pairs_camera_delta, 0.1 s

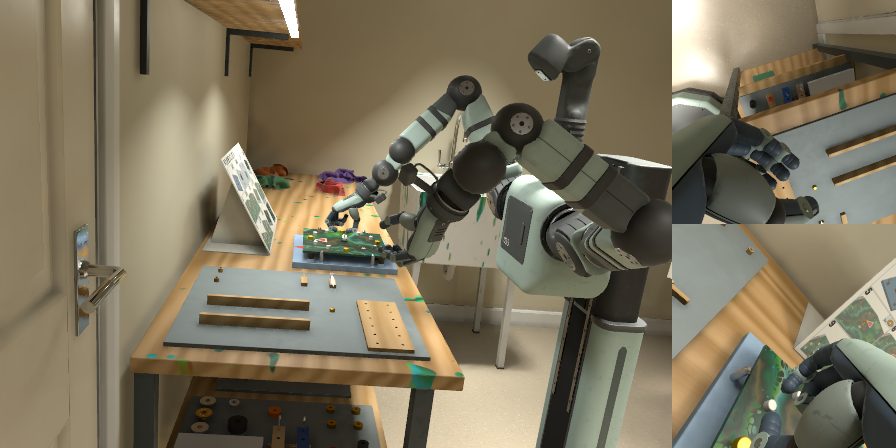R 14 25 1551, -10 96 24, -99 -12 8, 12, tips 15 22 90, 14 57 91, 6 36 62, -9 34 55. L 79 22 905, -62 -1 78, -6 -100 -6, 25, tips 12 -21 105, 18 -58 106, 4 -58 106, -10 -58 102. Base. Camera 500, 9 -97 -24

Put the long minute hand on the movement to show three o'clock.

R: position x=-1 y=+3 z=-10 rotation rx=+0.3 ry=-2.9 rz=-0.8 grip=+1 thumb thumb_x=+0 thumb_y=+0 thumb_z=+0 index index_x=+0 index_y=+0 index_z=+0 middle middle_x=+0 middle_y=+0 middle_z=+0 ring ring_x=+0 ring_y=+0 ring_z=-1 | L: position x=+0 y=+0 z=+0 grip=+1 thumb thumb_x=+0 thumb_y=+0 thumb_z=+0 index index_x=+0 index_y=+0 index_z=+0 middle middle_x=+0 middle_y=+0 middle_z=+0 | base forward=+0 left=+0 turn_left=+0.0
